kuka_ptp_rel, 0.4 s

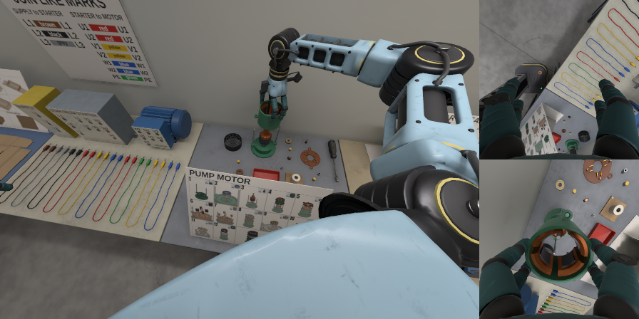R joints 101 60 -107 85 -84 83 31, 522 -363 251, 0 0 -100, -99 12 0, 81, tips 19 -48 131, 19 49 131, -19 49 131, -19 -48 131. L joints 136 83 -123 113 -80 100 29, 399 382 354, 0 0 -100, 100 0 0, 112, tips 19 66 131, 19 -66 131, -19 -66 131, -19 66 131. Torso joints 848. Base. Head -26 57. Camera 119 -31 684, 48 -23 -84, -43 -90 0

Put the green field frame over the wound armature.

R: PTP_REL {A1 -6.41, A2 -1.73, A3 -1.28, A4 -2.22, A5 -1.71, A6 -6.89, A7 -0.24}
R: GRIP(66.3)
